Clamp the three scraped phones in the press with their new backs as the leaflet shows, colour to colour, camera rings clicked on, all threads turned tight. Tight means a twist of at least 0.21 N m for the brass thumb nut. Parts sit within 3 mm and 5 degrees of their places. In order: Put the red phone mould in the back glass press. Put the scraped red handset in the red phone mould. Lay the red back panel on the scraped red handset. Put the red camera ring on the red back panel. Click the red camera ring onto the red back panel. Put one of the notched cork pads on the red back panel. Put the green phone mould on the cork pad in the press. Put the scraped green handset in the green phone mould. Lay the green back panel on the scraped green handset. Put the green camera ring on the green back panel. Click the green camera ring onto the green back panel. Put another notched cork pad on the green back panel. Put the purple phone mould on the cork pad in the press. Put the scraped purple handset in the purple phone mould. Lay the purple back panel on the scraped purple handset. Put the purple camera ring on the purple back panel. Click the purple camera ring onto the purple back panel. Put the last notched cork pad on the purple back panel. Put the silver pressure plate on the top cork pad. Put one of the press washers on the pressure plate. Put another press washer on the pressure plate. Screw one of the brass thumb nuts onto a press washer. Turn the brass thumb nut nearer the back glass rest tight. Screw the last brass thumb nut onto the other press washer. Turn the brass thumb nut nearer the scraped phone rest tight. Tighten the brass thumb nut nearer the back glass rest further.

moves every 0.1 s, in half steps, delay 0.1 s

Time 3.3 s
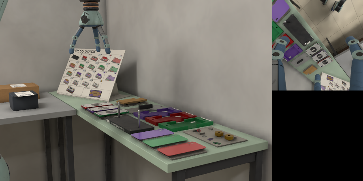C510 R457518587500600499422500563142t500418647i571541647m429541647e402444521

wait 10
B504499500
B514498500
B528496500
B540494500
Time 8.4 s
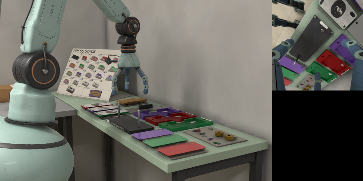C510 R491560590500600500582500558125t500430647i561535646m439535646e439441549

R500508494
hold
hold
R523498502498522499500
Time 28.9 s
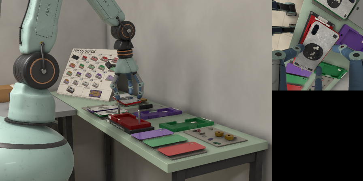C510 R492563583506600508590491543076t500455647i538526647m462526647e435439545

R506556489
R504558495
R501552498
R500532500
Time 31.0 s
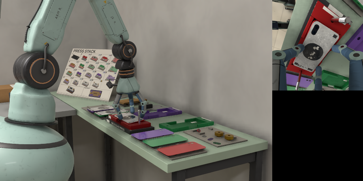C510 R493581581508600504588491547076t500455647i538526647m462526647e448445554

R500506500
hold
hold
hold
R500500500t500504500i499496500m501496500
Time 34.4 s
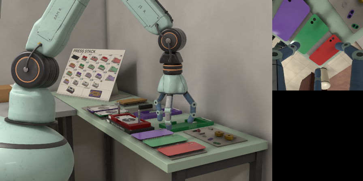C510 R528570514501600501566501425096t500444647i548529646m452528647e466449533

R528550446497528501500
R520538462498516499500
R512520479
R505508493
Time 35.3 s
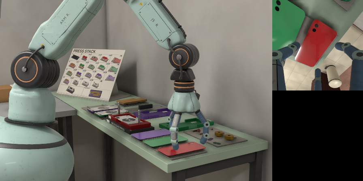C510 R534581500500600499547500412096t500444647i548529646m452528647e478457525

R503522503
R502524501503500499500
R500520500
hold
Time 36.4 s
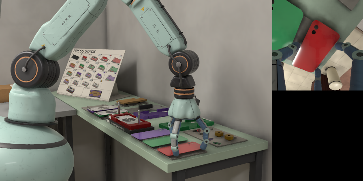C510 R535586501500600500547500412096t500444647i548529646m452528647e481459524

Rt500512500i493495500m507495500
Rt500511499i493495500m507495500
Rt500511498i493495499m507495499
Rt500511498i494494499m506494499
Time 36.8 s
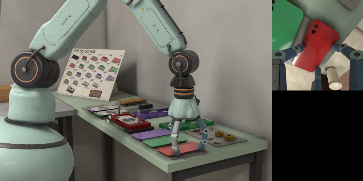C510 R535586501500600500547500412079t500455647i541525647m458525647e481459524

Rt500512498i497494499m504494499
Ri498494500m502494500
Ri499494500
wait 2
R500492500
R500482500
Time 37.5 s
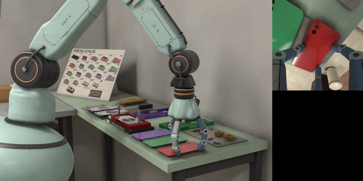C510 R535586501500600500547500412076t500456647i539525647m460525647e481459524

R500470500
R500460500
R500458500
R500464500
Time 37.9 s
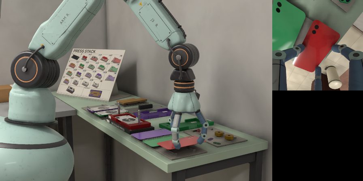C510 R535580501501600500547500412076t500456647i539525647m460525647e477456525

R500478500
R500492500
hold
hold
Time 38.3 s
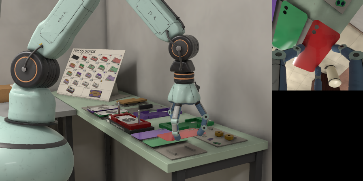C510 R535575501500600500547500412076t500456647i539525647m460525647e475454526

R487488523500492500500
R474474550500484500500
R461462573501470498500
R456458586501458498500
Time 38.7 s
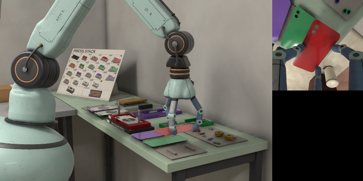C510 R531571508501600500555500416076t500456647i539525647m460525647e471452529

R453462591501450498500
R452468593501444498500
R453478591501442498500
R453486589501442498500
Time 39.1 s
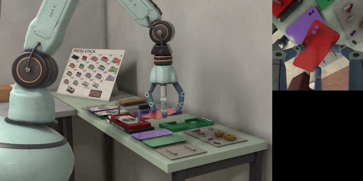C510 R521563528503600501583498444076t500456647i539525647m460525647e456444538

R453494589501442498500
R454498588501442498500
R453500589501442498500
R453500591499442497500
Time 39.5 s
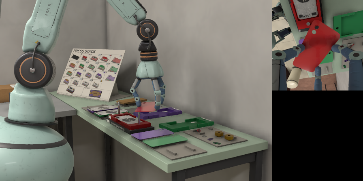C510 R512562545504600501598496479076t500456647i539525647m460525647e445441542

R451500595499442496500
R450500597499444497500
R452502593499450497500
R457502584501458498500
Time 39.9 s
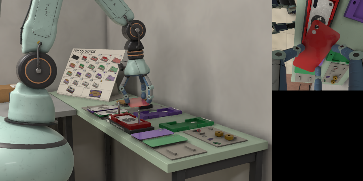C510 R500562568507600502596493527076t500456647i539525647m460525647e438439544

R466510564501470498500
R478522543500480500500
R487544525502490501500
R493562513
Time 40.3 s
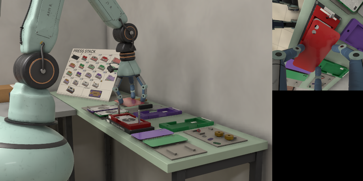C510 R494565579508600502589492545076t500456647i539525647m460525647e437440546

R499564504
R500554500500500500500
R501532498
R500514500
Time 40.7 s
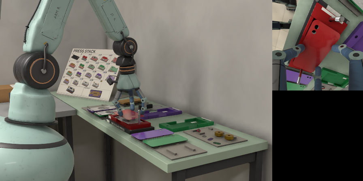C510 R493577581507600503588492546076t500456647i539525647m460525647e446444553

R500504500
hold
hold
R500502500
R500504500
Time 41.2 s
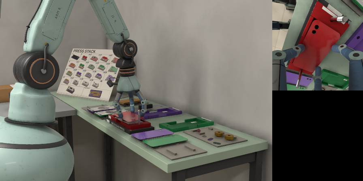C510 R493579581507600503588492546076t500456647i539525647m460525647e448444554

R500506500
R500506500
R500508500
R500510500
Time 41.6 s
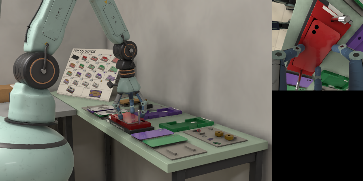C510 R493581581507600503588492546076t500456647i539525647m460525647e448445554

R500508500
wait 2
Rt500506499i499497500m501497500
R500498500t500499500i499500500m500499500
R500488500t500498500i502501500m498501500
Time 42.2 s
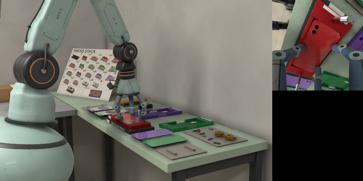C510 R493582581507600503588492546076t500456647i539525647m460525647e450445555

R498476499t500495500i504502500m496502500
R498458499t500489500i509504500m491505500
R500444500i508503500m494503500
R501444498i506501500m496501500
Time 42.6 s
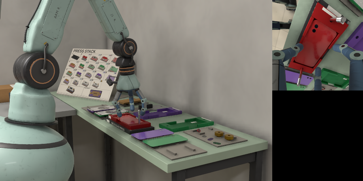C510 R493578581507600503588492546082t500452647i541527647m457527647e445443552

R501454498
R502472501
hold
hold
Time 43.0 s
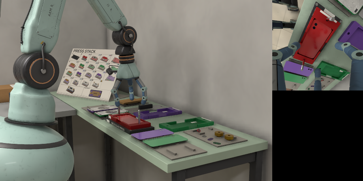C510 R493567581507600503588492546096t500444647i548528647m452528647e439440547

hold
R522500487500504500500t500512500i490494500m509494500
R548500473502508501500
R572500460501512503500t500510498i490494498m509494498
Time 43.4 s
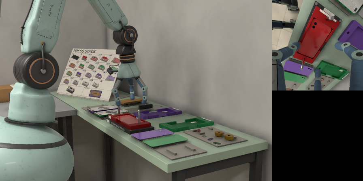C510 R495567580507600503589492545091t500447647i546527647m454527647e439440547

R584500454499514504500t500510492i490494490m510494491
R588500451499516504500t500511488i490494487m510494488
R588502449499518502500t500511489i490494489m510494489
R590500449497520501500t500509493i491494494m510494493
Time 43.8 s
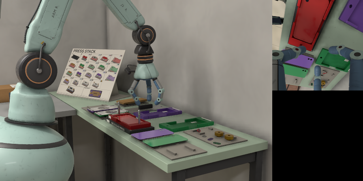C510 R512567570504600503593495536058t500463640i531518638m468518639e449444549

R590500449497520503500t500506497i491494498m510495497
R590502449499520504500i490494499m509495499
R588506451499520502500t500503500i495498500m505497500
R588514451497520501500t500505500i496498500m505497500
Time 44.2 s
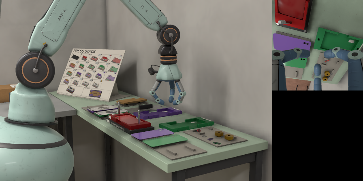C510 R532567559502600502598498521034t500472633i520511633m479512633e463450548

R585524452497520501500t500507500
R579538456497516501500
R572546458497514501500t500504500
R556544469498510499500t500503498i494497497m505497497
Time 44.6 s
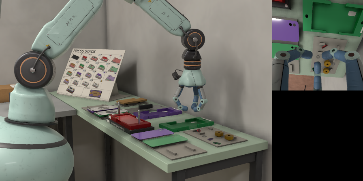C510 R550572548500600500600500507024t500479633i517510633m484509633e479460545

R537534479501506498500t500502500i499500500m500500499
R519518490t500501500m499501500
R508506496
R503502499
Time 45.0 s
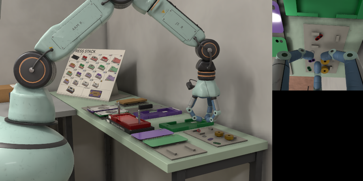C510 R559579543499600500600501502018t500482632i514508632m486508631e487468543

Ri501500500
hold
hold
R494496511499476502500t500495500i505503500m495502500
R490492522499454502500
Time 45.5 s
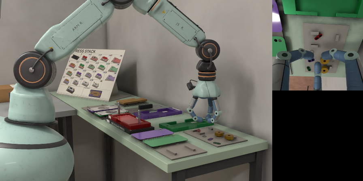C510 R559580543500600500600500502021t500482633i516509633m484509632e488468543

R489492526500446500500
R487498523500444500500
R488506521500442500500
R491516520500448500500
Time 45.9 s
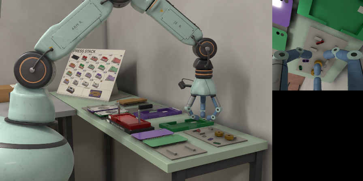C510 R557578548499600500592501539031t500477633i520512633m480511632e486466545

R494528517500466500500
R496536511500484500500
R498526506
R499512502
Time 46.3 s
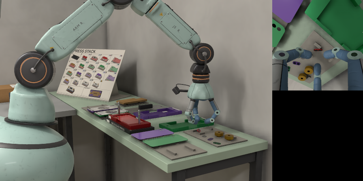C510 R555584551499600499578501563032t500477633i521512633m479511632e487468547

R500502500500500500500
R500500500
hold
hold
R501504498500518500500
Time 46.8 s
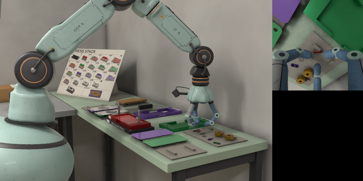C510 R555585552499600499578501563032t500477633i521512633m479511632e488469547

R503510497500536500500
R505512498500544500500
R503512499500542500500
R501514498500526500500
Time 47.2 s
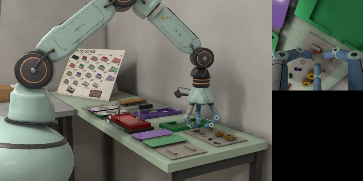C510 R556587551499600499589501545032t500477633i521512633m479511632e489470547

R501516498
R500516500500502500500
R500512500
R500506500
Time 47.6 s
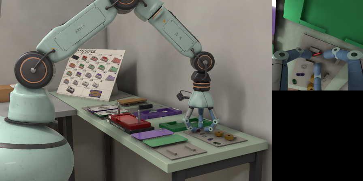C510 R556590551499600500594501534032t500477633i521512633m479511632e490472547

hold
hold
Rt500505500i496497500m504498500
hold
Rt500501500i499500500m501500500
